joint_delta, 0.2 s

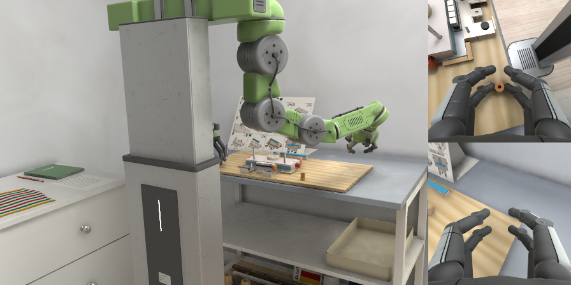R joints 26 -1 57 44 67 -85 55, 664 -306 99, 66 39 -64, 50 -86 0, 31, tips 18 -24 146, 18 23 147, -18 23 146, -18 -23 146. L joints 21 -29 87 35 92 -149 32, 401 196 47, -16 -57 -81, -97 26 0, 13, tips 18 15 147, 18 -14 147, -18 -15 147, -18 16 147. Torso joints 692. Base. Camera -973 -782 485, 79 58 -21, 58 -81 -5

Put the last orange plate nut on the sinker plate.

R500500500500500500500501t500500500i500500500m500500500r500500500 L487497543480513501541499t500500500i500499500m500501500r500498499 B500500500
